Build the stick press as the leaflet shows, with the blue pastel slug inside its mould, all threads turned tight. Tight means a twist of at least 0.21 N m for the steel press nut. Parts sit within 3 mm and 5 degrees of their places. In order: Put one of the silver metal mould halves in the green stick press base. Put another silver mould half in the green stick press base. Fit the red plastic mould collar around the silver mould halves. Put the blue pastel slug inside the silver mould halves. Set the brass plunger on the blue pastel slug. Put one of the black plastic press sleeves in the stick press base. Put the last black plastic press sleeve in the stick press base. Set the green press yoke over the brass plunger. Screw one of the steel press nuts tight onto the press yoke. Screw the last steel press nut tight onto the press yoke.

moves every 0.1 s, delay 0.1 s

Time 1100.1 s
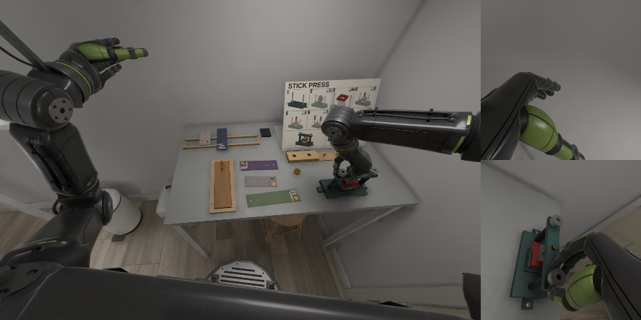C551 R590612331501600501598500480025t515525624i525566625m506564626r490543556l478542551e613538283 L438530357562505578578496438096t515512623i521394624m504394625r487393622l472396602e404598290

R500498499500447500500t500498500m500507499r500498507l500499504e525498466
R500499498501447500500m500501500l500499503
R500499498501447500500t500501500m500498500r500500504
R499499499500447500500l500500502e527520448
R500499499500448500500r500500502l500500502
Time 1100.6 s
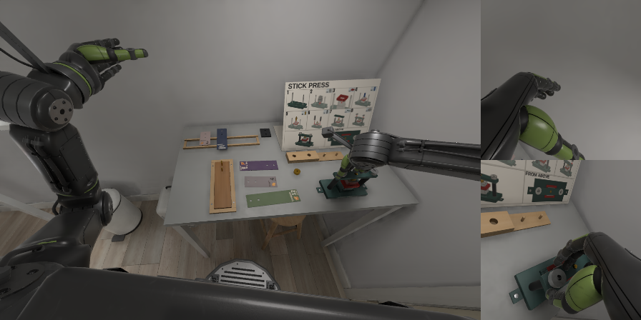C551 R590612331501600501570499572036t515521624i524572625m506573625r490540563l478539556e626539264 L438530356562505578578496438096t515512623i521394624m504394625r487393622l472396602e404598290

R501499499501453500500r500500502
R500498500501458501500l501500502
R500499499500462501500
R500499499500465500500
R500499499500467500500l500500501
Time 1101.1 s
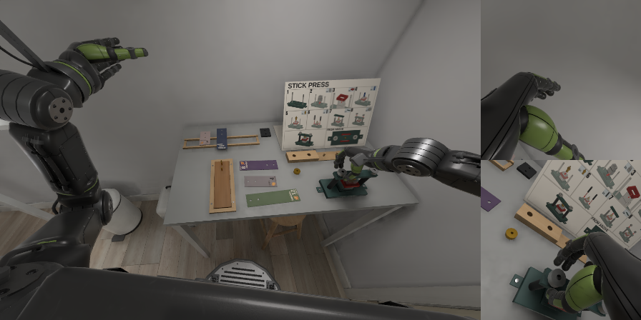C551 R590612331501600500490500600035t515522624i524572625m506572625r490540566l479539559e633545244 L438529357562505578578496438096t515512623i521394624m504394625r487393622l472396602e404598291

R500499500500467501500
R500499500501467501500
R500499499501467500500
R500498499500466500500
R499498499500461500500
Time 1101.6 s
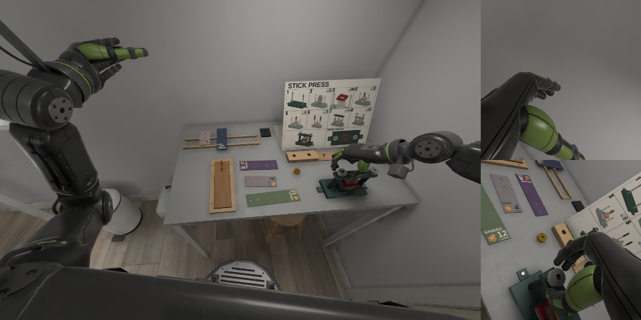C551 R590612331502600501434501575035t515522624i524572625m506572625r490540566l479539560e633546245 L438529357562505578578496438096t515512623i521394624m504394625r487393622l472396602e404598291

R498499499500456500500e491498532
R498499499500453500500
R499499499500450500500
R499499498500447500500e479500545
R499499498500446500500
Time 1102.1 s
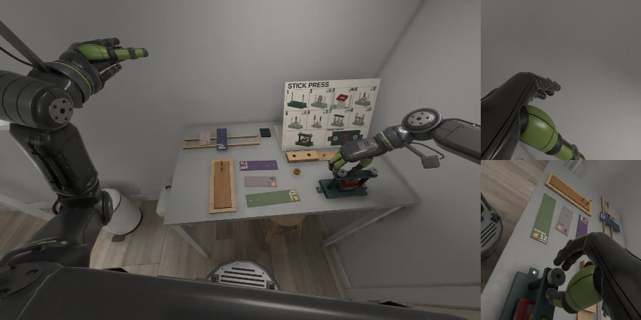C551 R590612331502600501400502501035t515522624i524572625m506572625r490540566l479539560e627546263 L438530357562505578578496438096t515512623i521394624m504394625r487393622l472396602e404598290

R499498499500447500500
R500499498500447499500e473499538
R500499498500447499500
R500499499500447498500e476496526
R501500499500454498500
